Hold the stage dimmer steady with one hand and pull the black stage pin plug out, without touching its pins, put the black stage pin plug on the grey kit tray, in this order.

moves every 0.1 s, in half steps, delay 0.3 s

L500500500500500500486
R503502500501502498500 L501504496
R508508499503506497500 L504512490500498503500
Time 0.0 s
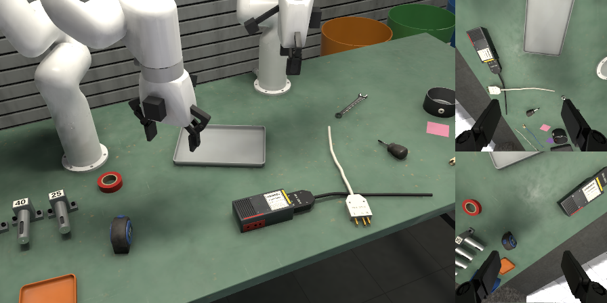C540 R470635418500600500593500463089e378554471 L534622473497600497496503600089e538554581

R517518499505514494500 L506524478499496507500
R527526497508522491500 L511536467498494511500
R535530496511528488500 L511550454498492517500
R538534499513530485500 L516560445497490519500
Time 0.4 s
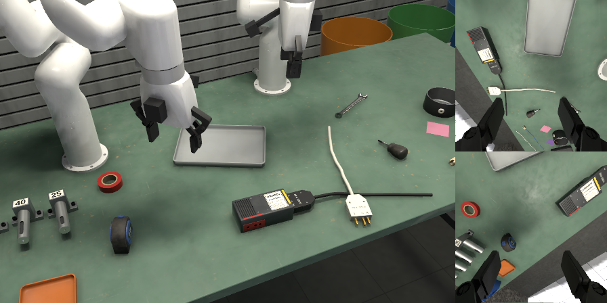C540 R472636418503600502591498458089e380554470 L534624470495600497494503600075e538553579

R540538497513530485500 L517564441497490519500
R539540495513532485500 L519566439496490520500
R542540497513532485500 L517566438496490520500
R541540496515532483500 L516566439496490520500
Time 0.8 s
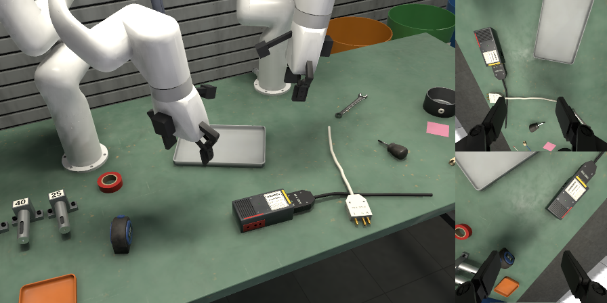C540 R480643417513599509579495439089e387553469 L537636459483598495488503599075e537552566

R542542497515532483500 L516566439496490520500
R541544496512532484500 L520566441496490520500
R542548497512532484500 L517568441496490520500
R541552496513532485500 L516570442496490520500
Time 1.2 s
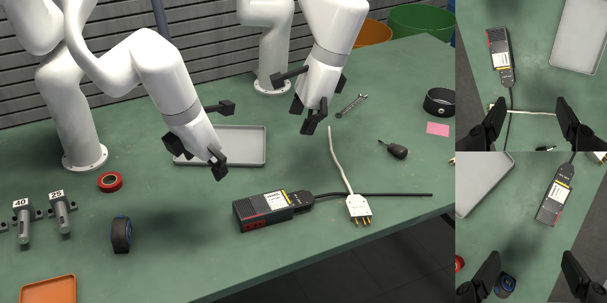C540 R489652417526595515562495422089e396552468 L541650447469595492480502598075e536554549

R539554495513532485500 L514564448495490517500
R537558495510530485500 L513558455498492514500
R530550497508524488500 L509544465498494511500
R521536497505516491500 L507532477498496509500
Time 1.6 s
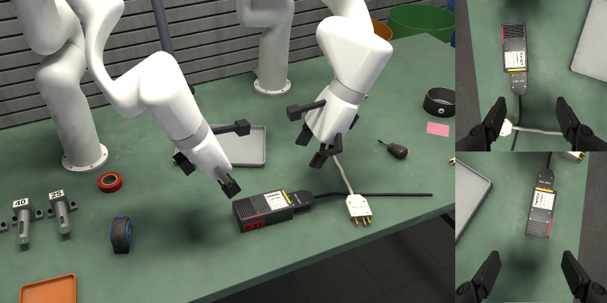C540 R497663416539591516542498409089e409553467 L544664435457590488473500596075e537561531

R514518499502508494500 L502516486
hold
hold
hold
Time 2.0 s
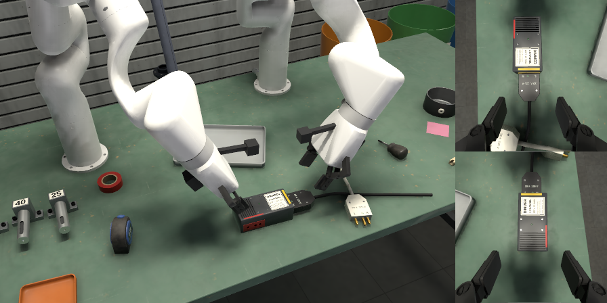C540 R502671415546587515530500405089e418556467 L545671429452587486471499596075e539566523

R502502501
R504510501 L496510499
R509522502 L491520498500498500500
R514536505 L484538497
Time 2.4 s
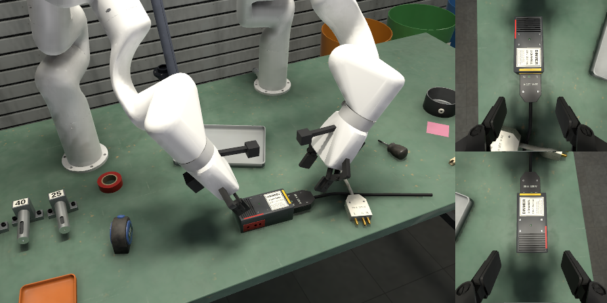C540 R502671415547587515530500405089e418556467 L545671429452587486471500596075e539566523

R520544504 L483544493
R522548506 L478552494
R520548504500500500485 L481548491498500499483
R516540503e541522502 L486540495
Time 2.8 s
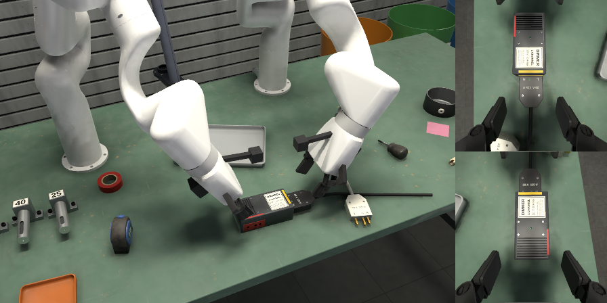C540 R505678416547587515530500405089e426559467 L543678429452587486470499595075e539568520

R511530502 L487528497
R507516504 L494514498
hold
L501498498
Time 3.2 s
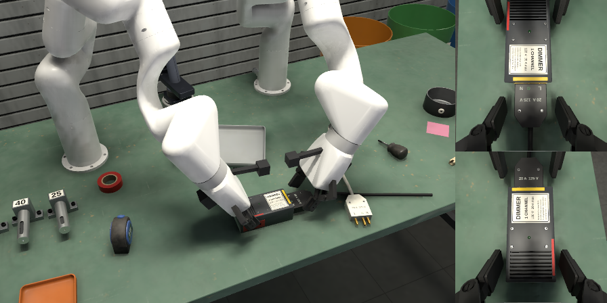C540 R508686417547587515530501405076e434563466 L539686427453587485470500595068e538571516

R500498500500500500476 L500498500500500500476
L500500500
hold
hold
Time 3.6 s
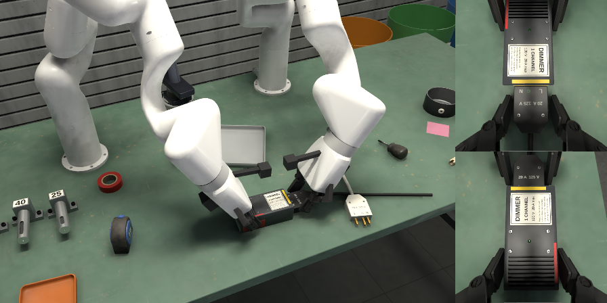C540 R509687417547587515530500405074e435563466 L539687427453587485470500595055e538571516

hold
hold
hold
hold
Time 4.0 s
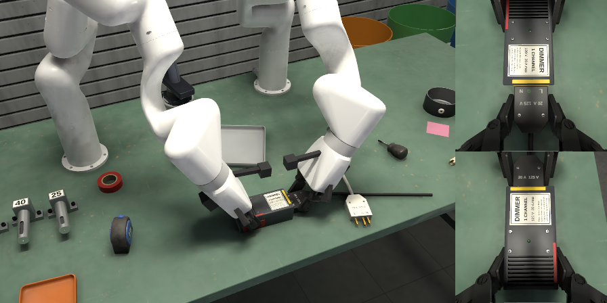C540 R509687416547587515530500405066e435563466 L539687427452587485470500595049e538571516

R496504499499500502500 L513500506501490498500e493496505
R493506496500502503500 L525502511500486497500
R487508494499504504500 L534502506501498496500
R482508490 L543502500501510496500
L540502506501498496500
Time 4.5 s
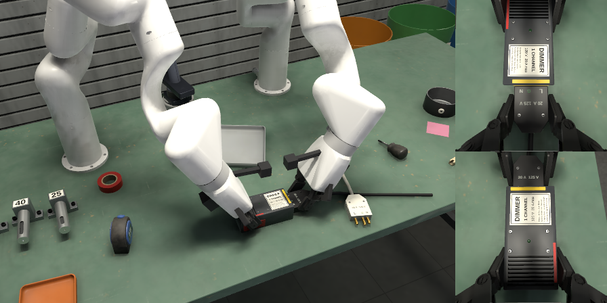C540 R509687417546587515531500405066e435564466 L539687428453587484468500595049e537571517

L536502513501480496500
L536500508502492494500
L538500502502508494500
R475508486 L537500503501498496500
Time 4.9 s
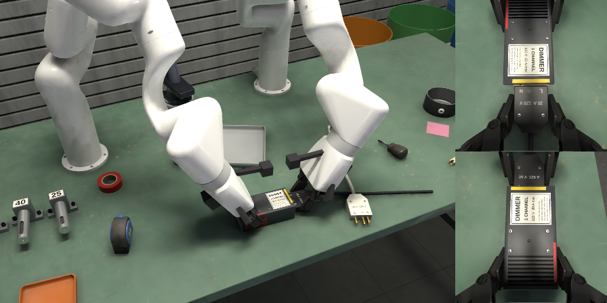C540 R510687417547587515531500405066e435564467 L541687428452586484468500595049e538571516

R475508486498502506500 L535500512500482494500
L537500506501492493500
L540500500502508494500
L539500505501498496500
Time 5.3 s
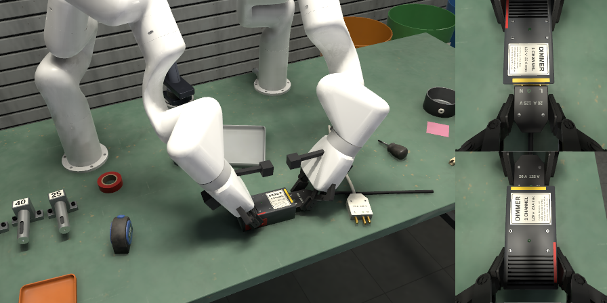C540 R510687417547587515531500405066e435564467 L541687428453587484468500595049e538571517

R475508486 L538500512500480494500
L539500507500490494500
L540500500502508494500
L539500505502498494500
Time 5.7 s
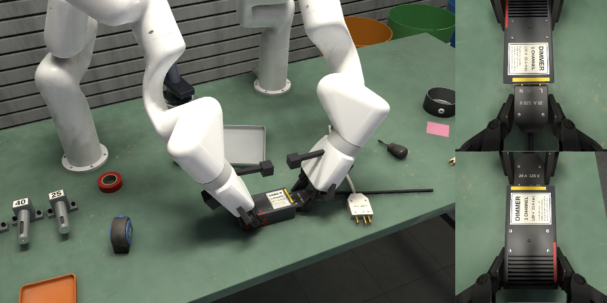C540 R510687417546587515531500405066e435564467 L541687428453587484468500595049e538571517

L538500512500480494500
L539500507500490494500
L541500499502508494500
L540500503502498494500e500502497
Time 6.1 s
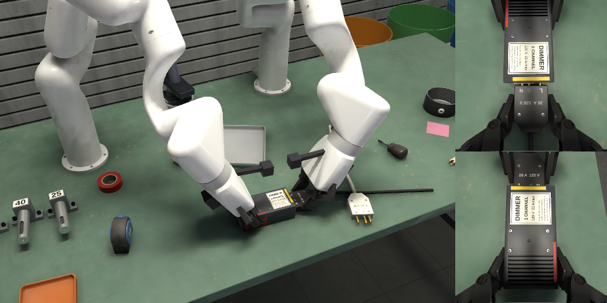C540 R510687417546587515531500405066e435564467 L541687429453587484468500595049e539571517

R474508485 L538500512500480494500e494490510
L540500509500490494500
R474508485 L543498500502508494500
L541498504502498494500
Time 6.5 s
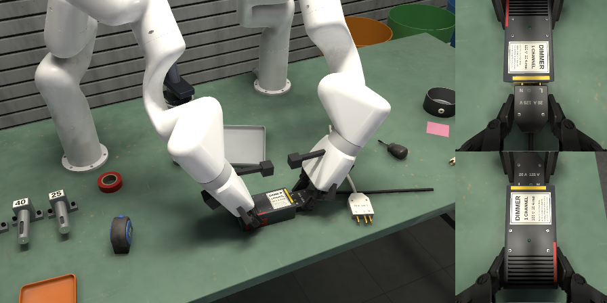C540 R510687417546587515531500405066e435564467 L542687429453587484468500595049e538571517

L539498510500480494500
L542498507500492494500
L543498500502510494500
L541498504502496494500
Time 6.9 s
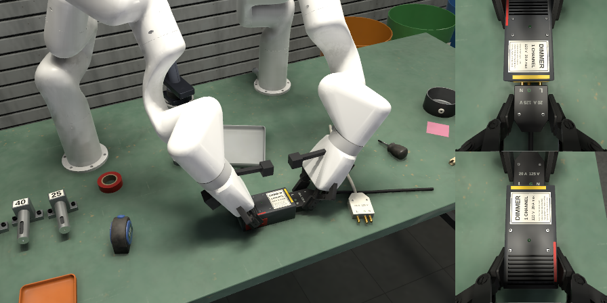C540 R510687417546587515531500405066e435564467 L542687429453587483467500595049e538571517

L539498510500478494500
L539498507500492494500
R483508493499502504500 L521498497501514498500
L498498496503512500500
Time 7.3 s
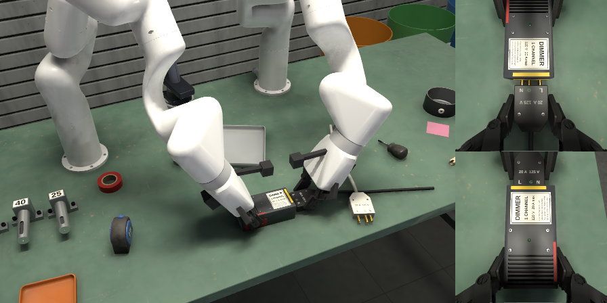C540 R509687416546588514530500404066e435563467 L545687429455587483466501594049e539570517

R495508503 L505500504501496498500
L509498505498490499500
hold
hold
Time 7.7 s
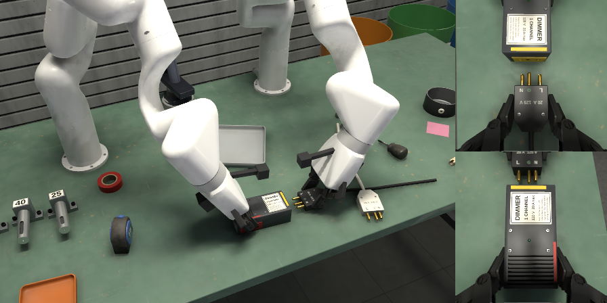C540 R507687415546588513529500404066e434563466 L548687429455588485469500595049e540571516

hold
R497502500500498500500 L499508502499504504500
R500500500503496497523 L497514500499506507526
R502498501 L500512500
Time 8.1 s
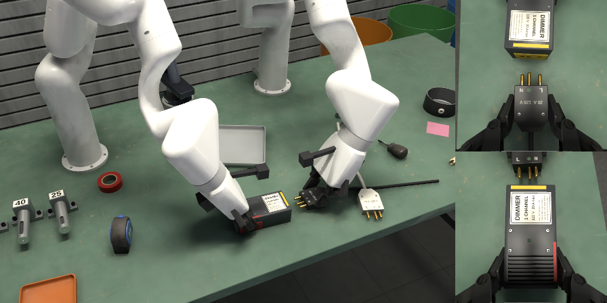C540 R507687415546588513529500404066e434563466 L549687430456588484467501594049e540571517

hold
hold
R500500497498500499500
hold
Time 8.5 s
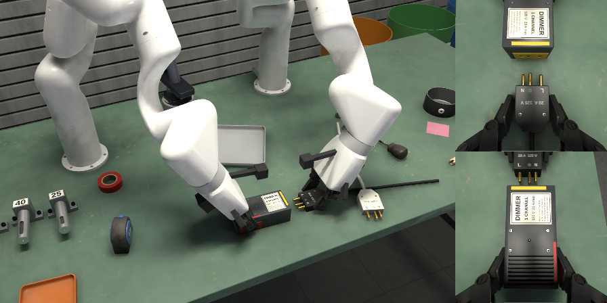C540 R507687416547587515530500405072e434563466 L549688429453587484469500595061e541572515

hold
hold
L502498501
R502498501 L506486502
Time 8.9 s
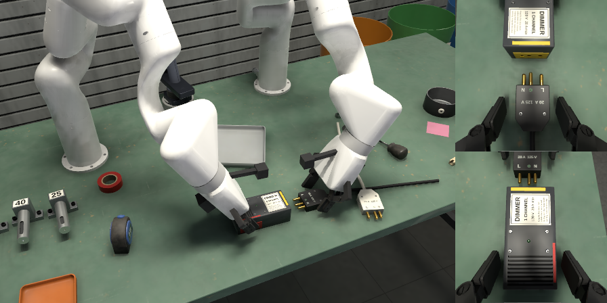C540 R507687415547587514530499405089e434563466 L549689429452587485469500595075e541572515

R503494503 L510470504
R506488502 L522442506
R509486502 L530426508500496500500
R513480503501500498500 L540430506500482500500
R516476506 L537452506502468501500
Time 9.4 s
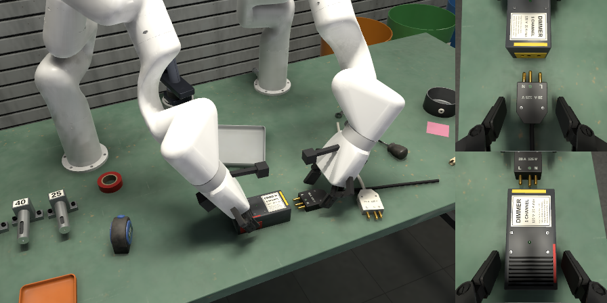C540 R508686416547587514530499405089e433563466 L551683430452587485469500595075e541570519

R520472507501500498500 L533472505500462503500
R528470511501500498500 L533480499499462502500
R535470512501500496500 L528492501500462500500
R536474513 L527496500500462500500e487490515
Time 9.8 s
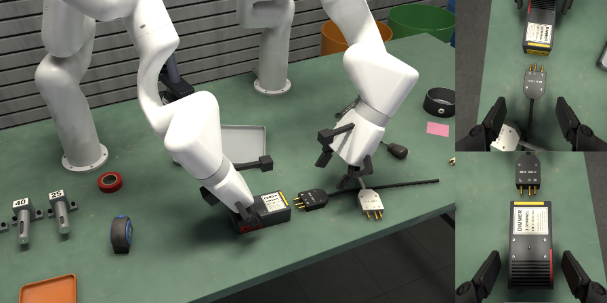C540 R511681417548587515530500405089e431561467 L559671431456586475451500587075e542564526

R538480515501500496500 L525496498498462499500
R542484516501500496500 L526500501500462500500
R545488516501500496500 L527500500500462500500
R545492518501500496500 L527502500500462500500
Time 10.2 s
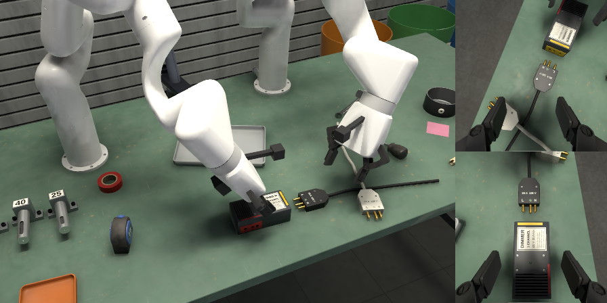C540 R518675419550585516530500405089e431561468 L564670431464586464429500570075e540562530

R545494516501500496500 L524504500498462499500
R545498516501500496500 L526504501498462499500
R545498516501500496500 L525502498500460500500
R539500516501500496500e522514509 L527504500500460500500
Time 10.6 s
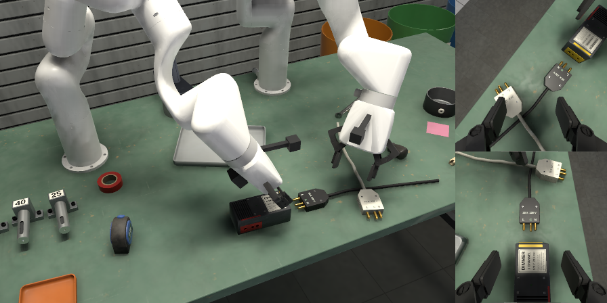C540 R528673423552584516530500405089e434563469 L570670432475586455412500548075e539561531

R535500512 L526508501500462500500
R530500511500500497500 L526510501501462498500
R523500507500500497500 L524508500501464498500
R519500509501500498486 L523506501498468499500
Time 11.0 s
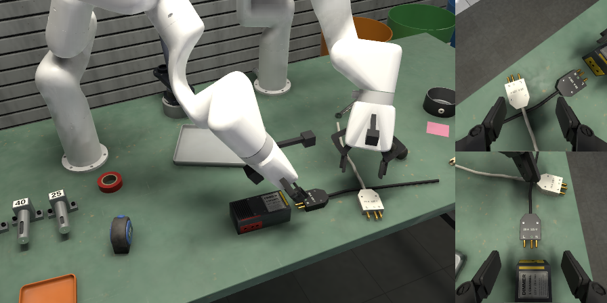C540 R537673426555582517530500405089e439565470 L576671432489586450402499521075e538561531

R514498502501500498500 L518506500498476499500
R509498502 L508506499500484500500
R503502500
R502500501
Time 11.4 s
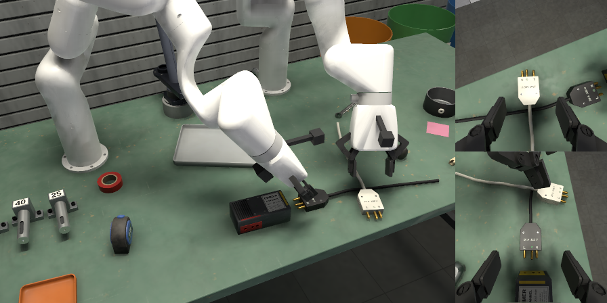C540 R541673427556581518530500405088e441567470 L581673432501586449400500498075e537561530

hold
L500500500
hold
hold
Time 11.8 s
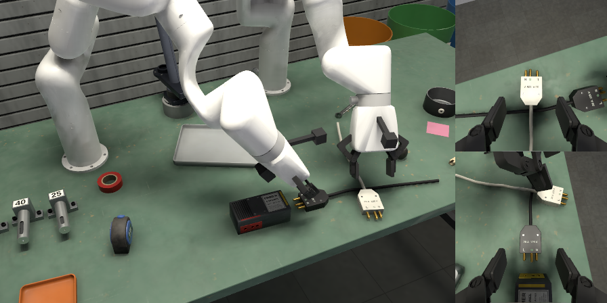C540 R541673427556581518530500405075e441567470 L581673432503586449400500494075e536562529

R504510501 L500510494
R509522505 L501522490
R515536508 L500536484
R520540507 L503544479
R520546507 L497548476
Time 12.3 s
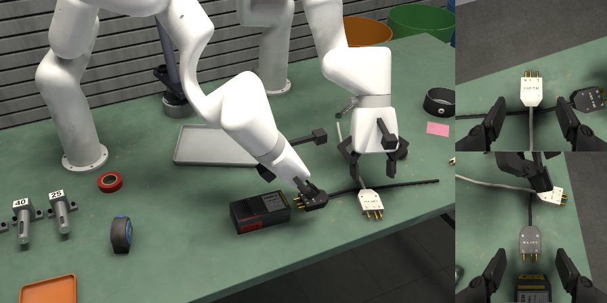C540 R542675428556581518530500405075e442568470 L581675431502586449400499495075e536563527

R520546510500500500483 L500548479500500500483e500532457
R517536507 L503538481
R510526504 L499528486
R506514502 L501514493
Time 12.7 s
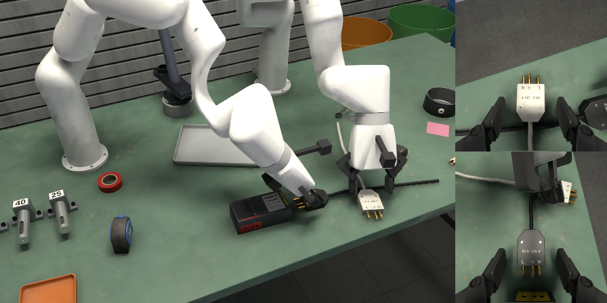C540 R547685430555581518531500405075e449574469 L581685426502586449400499494075e537569519

hold
hold
R498500499500500500476 L500500500500500500476
R500500500
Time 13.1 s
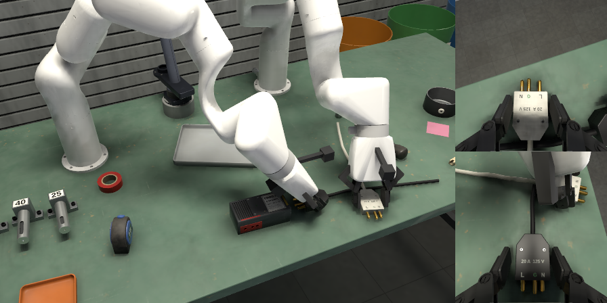C540 R548688430556581518531500405058e451576469 L581688424502586449400499494058e538572515

hold
hold
hold
hold
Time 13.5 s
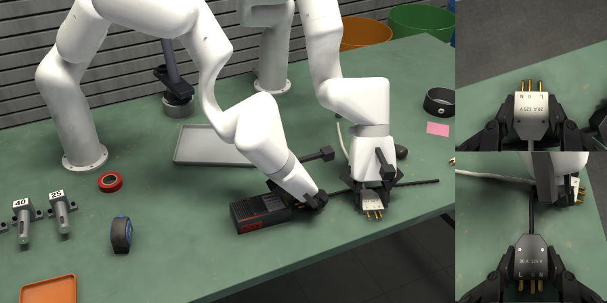C540 R548688430556581518531500405050e451576469 L581688424502586449400499494050e538572515

hold
hold
R495490512500502500500
R487478523500504500500
R480460541498506499500
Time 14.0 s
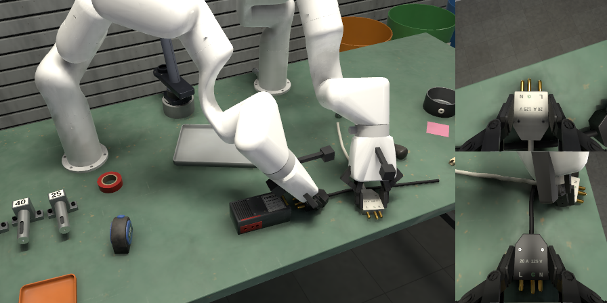C540 R548688430556581518531500405049e451576469 L581688424502586449400499494049e538572515

R467452553500508500500e451454531
R454448561 L500500500
R440452562501502498500
R424462559501498496500
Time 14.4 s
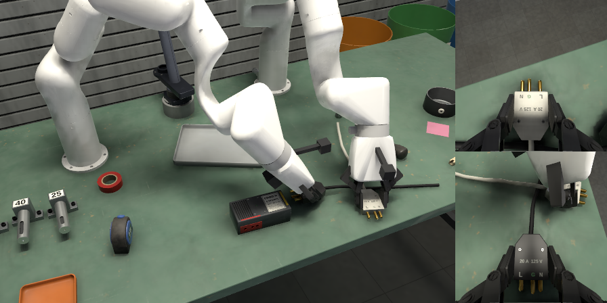C540 R545682437557581516527500404049e444569473 L581688424502586449400499494049e538572515

R413472562501492496500
R405480560503486497500
R409482564503480497500
R413488572503476497500
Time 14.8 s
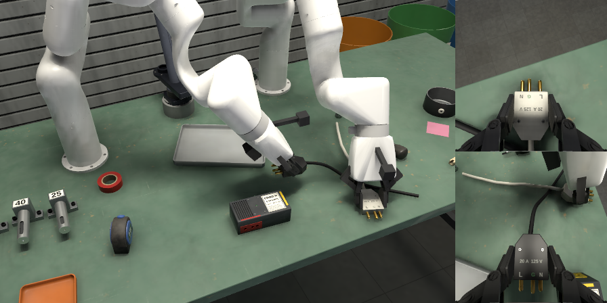C540 R531674449558580515526500403049e427559476 L581688424502586449400499494049e538572515

R420488582504470495500 L498500499
R426496590504464495500 L494498495498500499500
R435506586503464497500 L487496491498498499500
R452532573503472497500 L481494488497498500500
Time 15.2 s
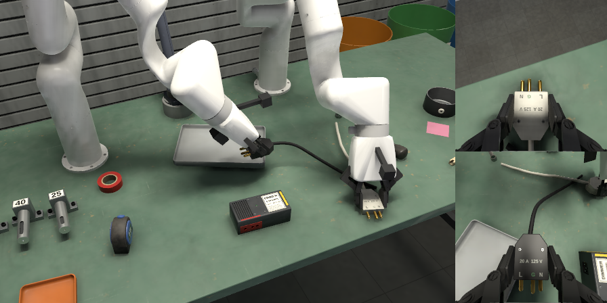C540 R512670464558578524539500408049e409553474 L581688424503586449400499494049e538572515

R472554553503480497500 L479494487497498500500
R487564533501486498500 L479498487497496500500
R498556517501492498500 L476500485
R500544506 L480504490498498499500
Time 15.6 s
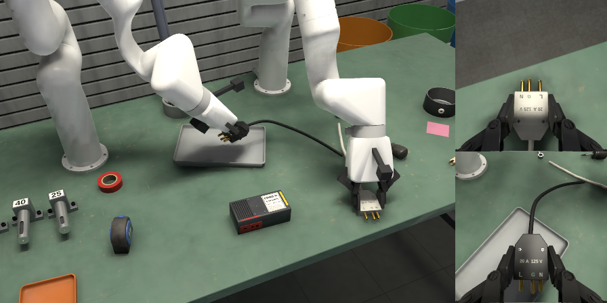C540 R500674480553576538558500419049e407553474 L578688423503585448400500493049e537572515

R502530501 L485502490
R500516500 L491502495498498499500
L497500497
hold
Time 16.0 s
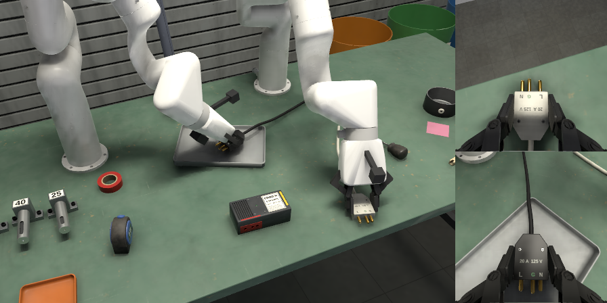C540 R499685484551575541563500422049e417555476 L574688420504584447400500491049e535573514

hold
hold
hold
R501500498500500500523 L500500500500500500523
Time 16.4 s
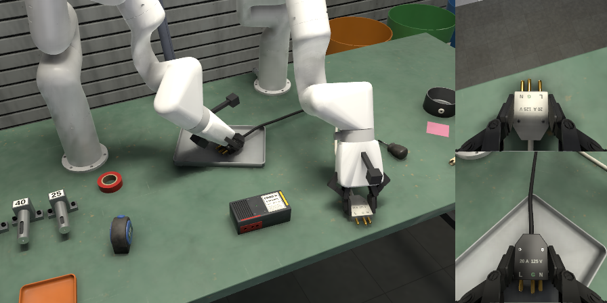C540 R499686484551575541562500422049e418555477 L573688419505584446400500491049e535573514

hold
hold
hold
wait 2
R499496502 L499498502
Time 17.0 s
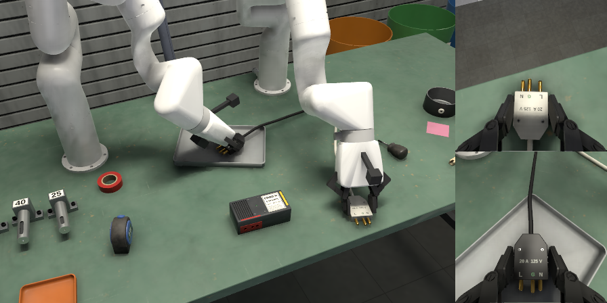C540 R499686484551575541562500422061e418555476 L573688419505584446400500491061e535573514

R499484502 L499490507
R500468500 L498476511
R500442500 L498456520
R500420500 L497440527
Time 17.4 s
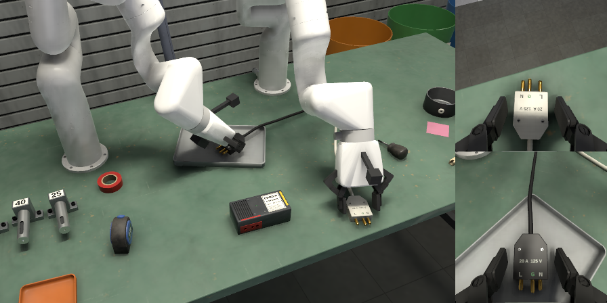C540 R499686484551575541562500422072e417555476 L573688420505584446400500491073e535572515

R502410501 L499424534
R499416502e408496475 L497420540
R500436500 L495424536
R500460500 L498436533
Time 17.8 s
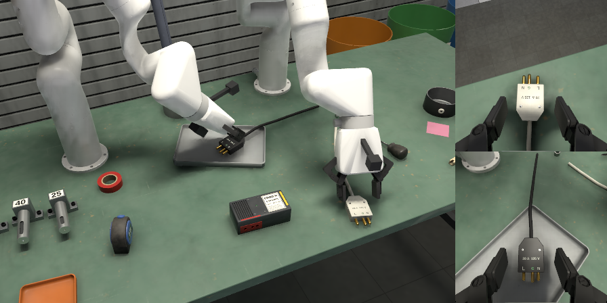C540 R499672484552575541562500422072e400552474 L573677424506584446400500490073e534564525

R500482500 L500454524
L499470513
L498488506
hold
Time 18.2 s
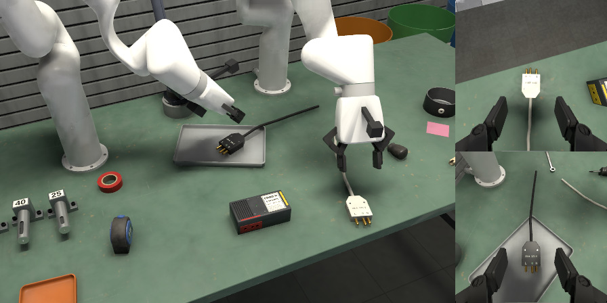C540 R499660484552575541562500422072e390552471 L572662432506584446400500490073e533557539

hold
L500500500
hold
hold
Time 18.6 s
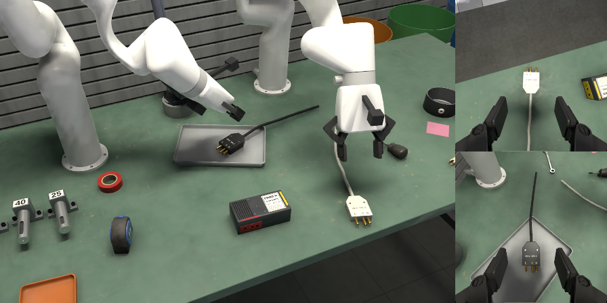C540 R499660484551575541562500422072e390552471 L572660433505584446400500491073e534556541

hold
hold
hold
hold
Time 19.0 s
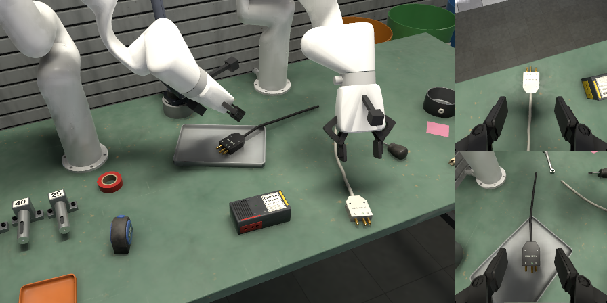C540 R499660484551575541562500422072e390552471 L572660433505584446400500491073e534556541

hold
hold
